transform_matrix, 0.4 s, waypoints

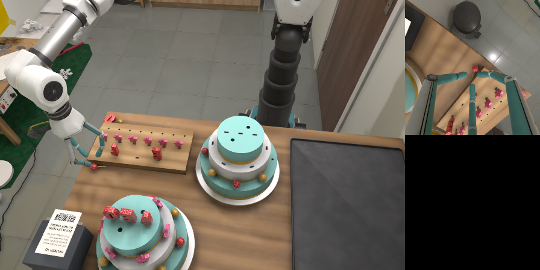R 658 -519 892, -1 3 -100, -98 -22 0, 29, tips 0 -21 199, 18 10 199, -18 10 199. Base. Camera 1039 -29 1638, -58 -20 -79, -27 96 -4
matrix: 0.221 -0.975 -0.006 0.658 -0.975 -0.221 0.029 -0.519 -0.030 -0.001 -1.000 0.892; gripper: 0.029; thumb: 0.000 -0.021 0.199; index: 0.018 0.010 0.199; middle: -0.018 0.010 0.199
base: 0.000 0.000 0.000

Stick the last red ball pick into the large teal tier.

matrix: 0.243 -0.970 0.003 0.659 -0.970 -0.243 0.000 -0.531 0.000 -0.003 -1.000 0.876; index: 0.018 0.010 0.200; middle: -0.018 0.010 0.200
